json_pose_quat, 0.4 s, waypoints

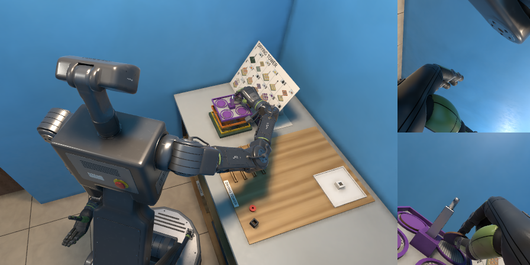R 635 -280 947, 50 57 -65, 43 49 76, 0, tips 16 41 124, 17 54 125, 6 45 63, -10 42 56, -22 42 51. L -144 284 701, -64 16 75, 77 15 62, 96, tips 15 12 123, 21 -106 124, 4 -106 125, -13 -107 122, -28 -104 102. Base. Camera -364 -386 1854, 61 19 -77, 29 -96 -1
{"right": {"position": [0.635, -0.280, 0.947], "rotation": [0.145, 0.318, 0.852, 0.389], "gripper": 0.000, "thumb": [0.016, 0.041, 0.124], "index": [0.017, 0.054, 0.125], "middle": [0.006, 0.045, 0.063], "ring": [-0.010, 0.042, 0.056], "little": [-0.022, 0.042, 0.051]}, "left": {"position": [-0.144, 0.284, 0.701], "rotation": [0.692, 0.168, -0.310, -0.630], "gripper": 0.096, "thumb": [0.015, 0.012, 0.123], "index": [0.021, -0.106, 0.124], "middle": [0.004, -0.106, 0.125], "ring": [-0.013, -0.107, 0.122], "little": [-0.028, -0.104, 0.102]}, "base": [0.000, 0.000, 0.000]}

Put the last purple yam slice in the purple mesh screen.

{"right": {"position": [0.635, -0.280, 0.945], "thumb": [0.018, 0.051, 0.121], "index": [0.018, 0.043, 0.121], "middle": [0.006, 0.045, 0.062], "ring": [-0.010, 0.043, 0.056]}}
